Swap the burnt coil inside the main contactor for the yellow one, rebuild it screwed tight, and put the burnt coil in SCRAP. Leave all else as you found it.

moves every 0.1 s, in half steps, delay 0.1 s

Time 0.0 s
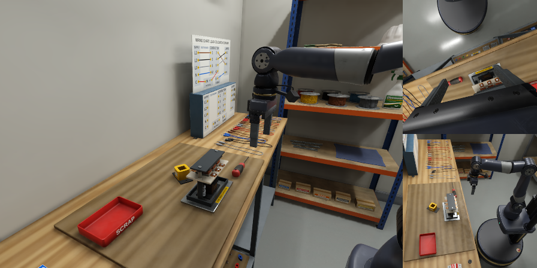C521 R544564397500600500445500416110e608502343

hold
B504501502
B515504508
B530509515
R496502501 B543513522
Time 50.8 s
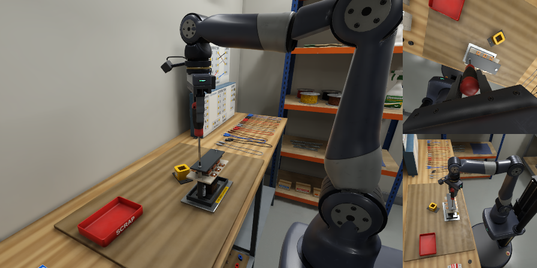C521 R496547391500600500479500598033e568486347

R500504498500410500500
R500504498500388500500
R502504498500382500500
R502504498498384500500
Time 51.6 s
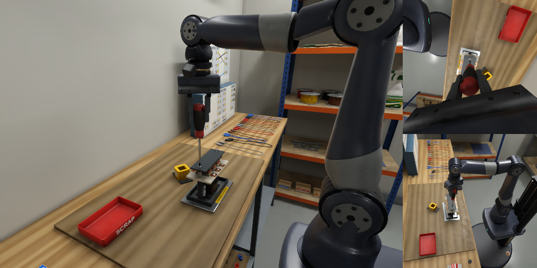C521 R496547391500600501404500473033e568486346

R504504501498384500500
R504504501498382500500
R502504500500382498500
R502504500500382498500
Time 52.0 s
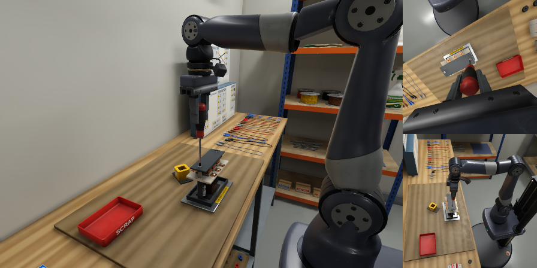C521 R497547391500600501459500409033e569486346

R504504501498384498500
R504504503498382500500
R502504502500382498500
R502504500500384498500
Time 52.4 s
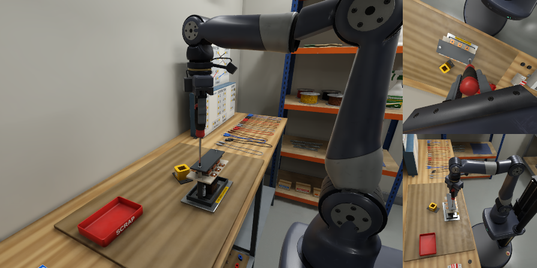C521 R497547392499600500543501410033e569486346

R502504502500382498500
R502504502500384498500
R500504502500382498500
R500504502500382498500
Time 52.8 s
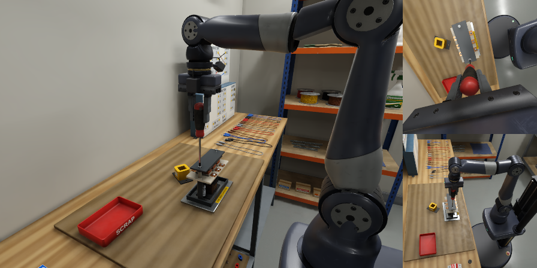C521 R497547392499600500593501464033e568486346

R500504502500390498500
R502504500500432500500
R502504500500474500500
hold
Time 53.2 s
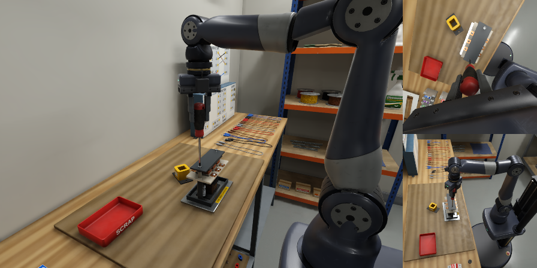C521 R496547392499600500597501526033e568486347

hold
R502494502
R502486500500508498500
R502486500500548500500
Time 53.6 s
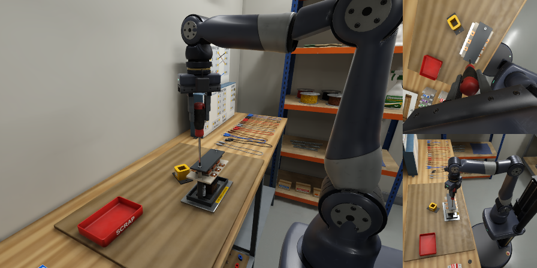C521 R496546392500600500597500526033e568486347

R502494500500590500500
R504498501500610500500
R504500499500616500500
R502498498500614500500
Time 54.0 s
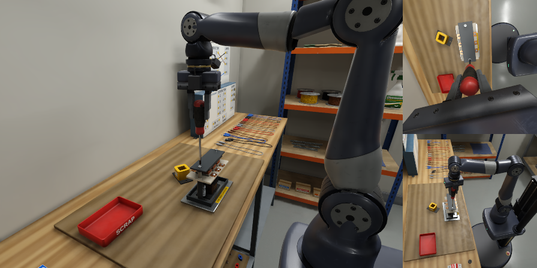C521 R497545392500600500591500460033e568486347

R502498498500614500500
R502500498500614500500
R502500498500614500500
R500498498500614500500
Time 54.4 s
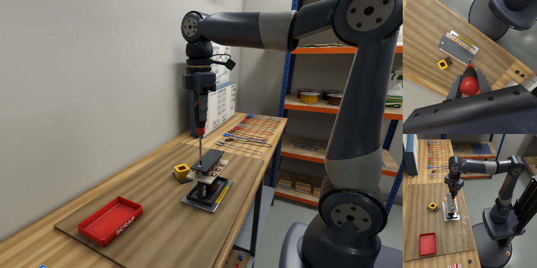C521 R497545391500600500518500402033e568486346

R500498498500616502500
R500500498500616502500
R500500500500616500500
R498498500500616500500
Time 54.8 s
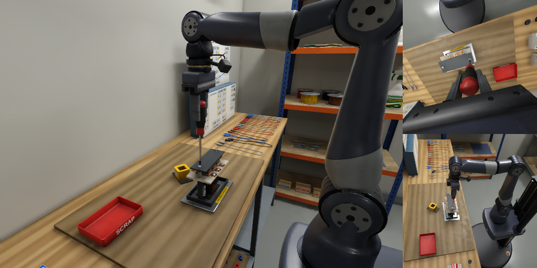C521 R497545391500600500436500423033e568486346

R498498500500616500500
R500498500500616500500
R500500500500614502500
R500500500500616502500
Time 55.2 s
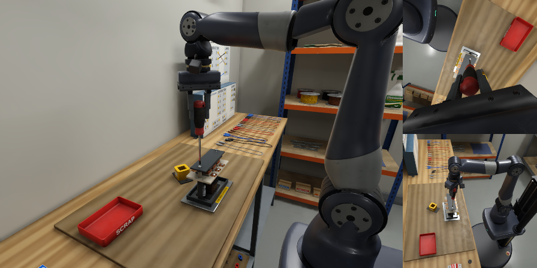C521 R496545391500600500400500499033e568486346

R500498502500616500500
R500498502500616500500
R500500502500616500500
R502500502500614500500
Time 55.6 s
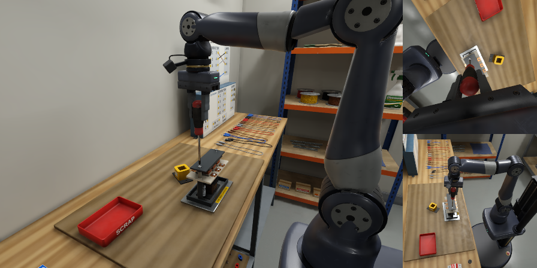C521 R496545391500600500436500577033e568486347

R502500502500606500500
R500508500500566500500
R500516500500514500500
R502512500500454500500
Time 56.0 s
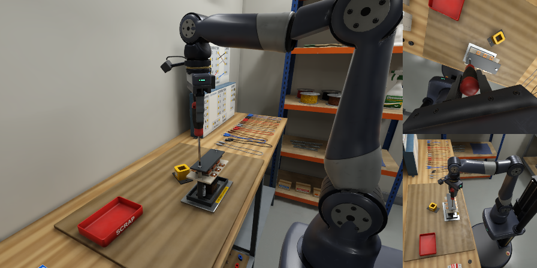C521 R496547391500600500479500598033e567486347

R502504498500408500500
R502504498500388500500
R502504498500384500500
R502504500500384500500
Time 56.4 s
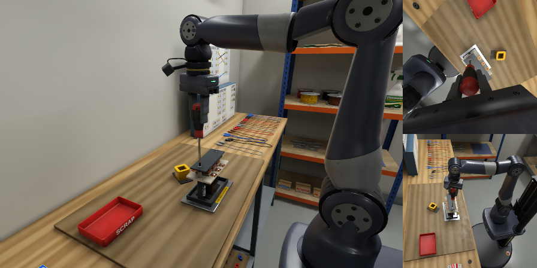C521 R496547391500600500417500556033e568486346

R502504500500384500500
R502504500498384500500
R502504500500384500500
R502504498500384500500
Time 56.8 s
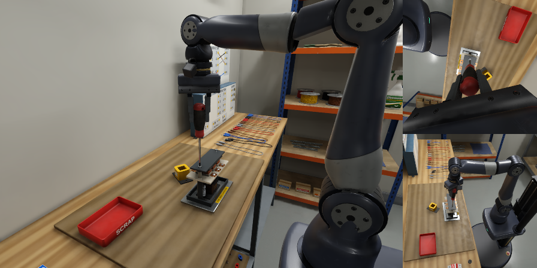C521 R497547391500600500404500473033e568486346

R502504500500382500500
R502504500498384500500
R502504500498382500500
R502504500498382498500
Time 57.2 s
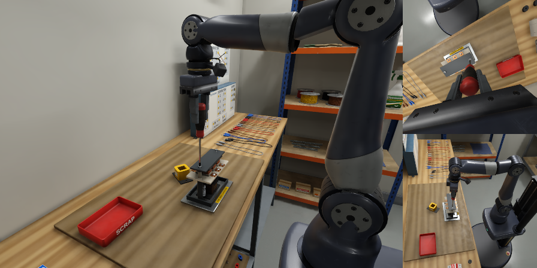C521 R497547391500600501458500409033e569486346

R502504500498382498500
R504504501498384500500
R504504501498382500500
R502504502500384498500
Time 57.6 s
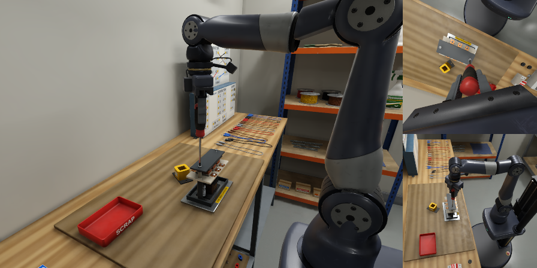C521 R497546392499600500543501409033e569486346

R500504502500382498500
R500504502500382498500
R502504502500384498500
R502504502500382498500
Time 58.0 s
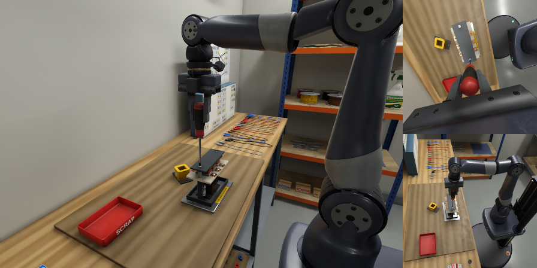C521 R497546392500600500594501465033e568486346

R500504502500392498500
R500504500500430498500
R502504500
hold
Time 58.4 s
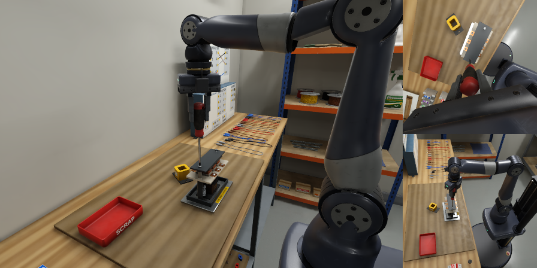C521 R496546392500600500596500526033e568486347

hold
R502494500
R502486500500506500500
R504486501500548500500
R504494501500592500500
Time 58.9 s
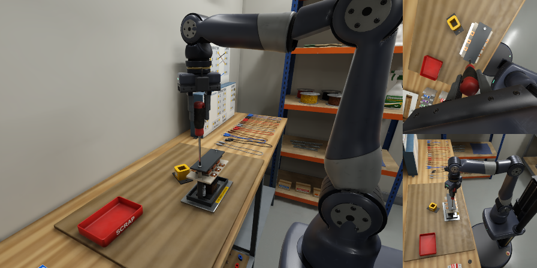C521 R496545392500600500598500520033e568486346

R504498501500610500500
R502498498500614500500
R502498498500616500500
R502498498500616500500
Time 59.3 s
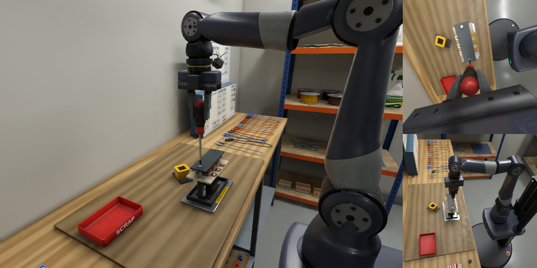C521 R497544392500600500581500441033e568486346

R502500498500614500500
R502500498500614500500
R500500498500614502500
R500498498500616502500
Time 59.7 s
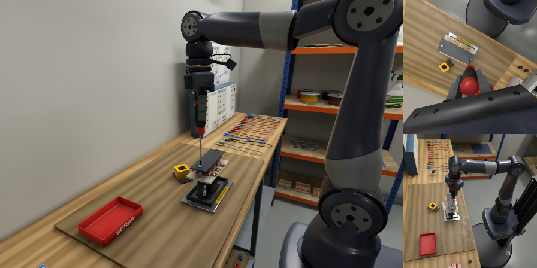C521 R497545391500600500507500400033e569486346

R500498498498614500500
R500498500498614500500
R498500500500614500500
R498500500502614500500
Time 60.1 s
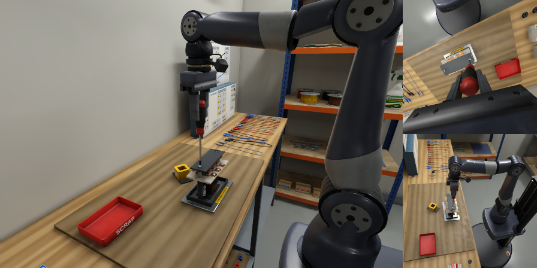C521 R497544391500600500428500431033e568486346

R500500500500614500500
R500498500500614502500
R500498502500616500500
R500498502500614500500
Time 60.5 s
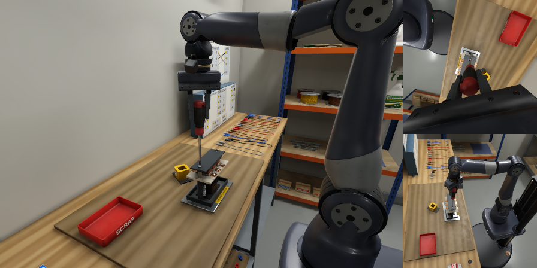C521 R496544391500600500401500510033e568486346

R500500502500616500500
R500500502500616500500
R500498502500614500500
R502500502500606500500
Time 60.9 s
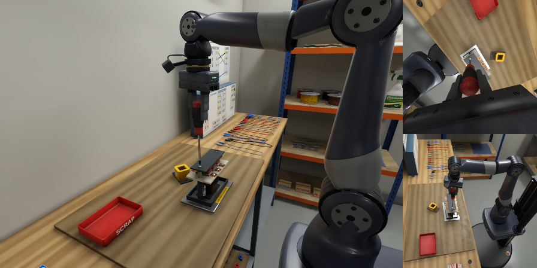C521 R496545391500600500436500576033e568486347

R502508500500566500500
R502516500502514500500
R500512500502456500500
R500504498500410500500
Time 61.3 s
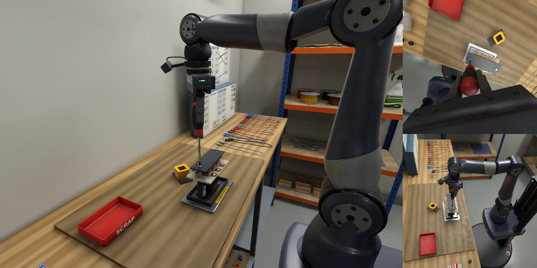C521 R496546391500600500479500598033e568486347

R500504498500388500500
R502504498500384500500
R502504498498382500500
R502504500498382500500
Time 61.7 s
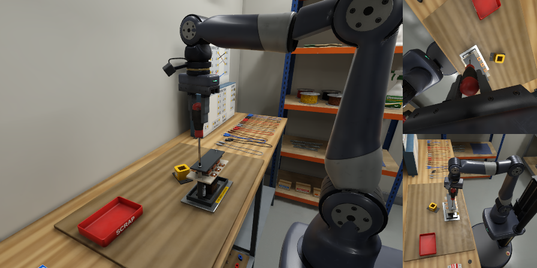C521 R496546391500600501412500547033e568486346

R502504500498384500500
R502504498498382500500
R504504499500382500500
R504504499500382500500
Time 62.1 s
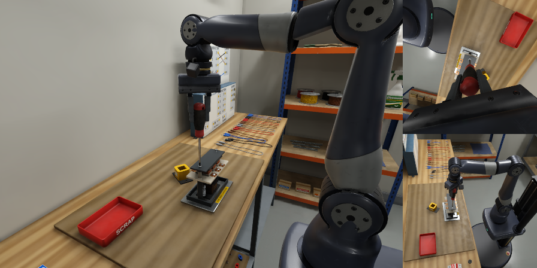C521 R496546391500600501407500464033e569486346

R502504500498380498500
R502504502498384498500
R504504501498384498500
R504504501500380498500
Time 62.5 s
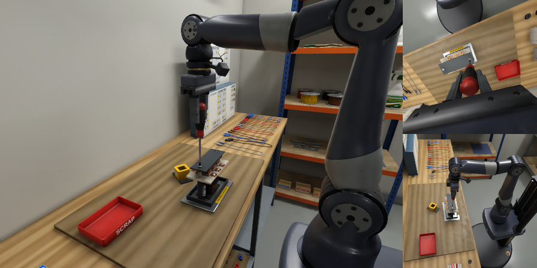C521 R497546391500600500468500405033e569486346

R502504500500382498500
R502504502498384498500
R502504502498384498500
R502504502500382498500
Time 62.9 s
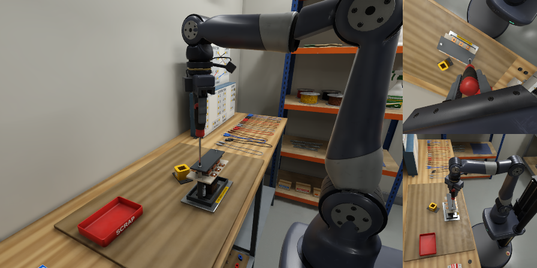C521 R497546392500600500552500415033e568486346

R502504502500382498500
R502504502500382498500
R502504502500382498500
R500504502500392498500
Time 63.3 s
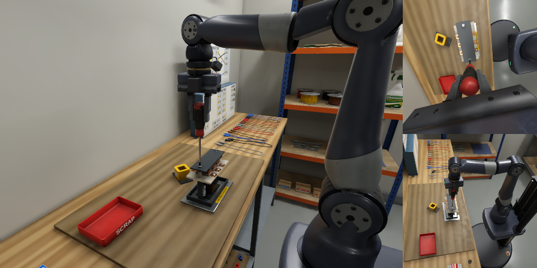C521 R497546392500600500599500485033e568486346

R500504502500430498500
hold
R502504500500494500500
hold
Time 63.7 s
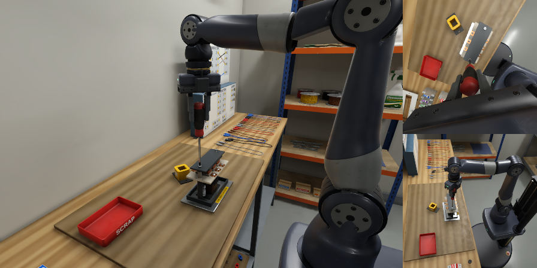C521 R496546392500600500596500526033e568486347

hold
R502494500
R502486500500508500500
R504486501500548500500
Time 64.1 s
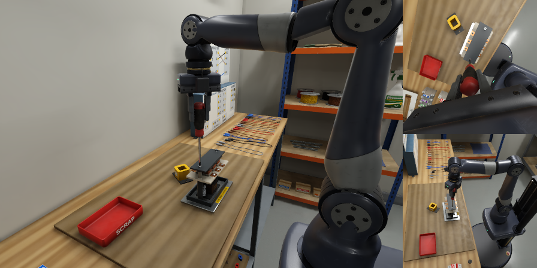C521 R496546392500600500597500526033e568486347

R504494501500592500500
R502498500500612500500
R502498498500614500500
R502498498500612500500
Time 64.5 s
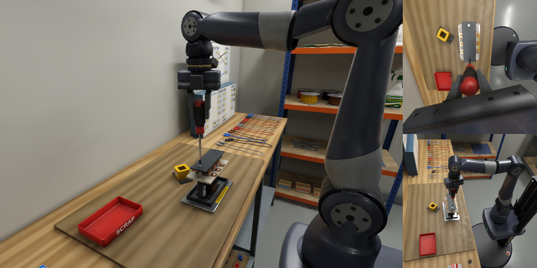C521 R497544392500600500595500469033e568486346

R502498498500616500500
R502500498500614500500
R502500498500616500500
R500498498500614500500
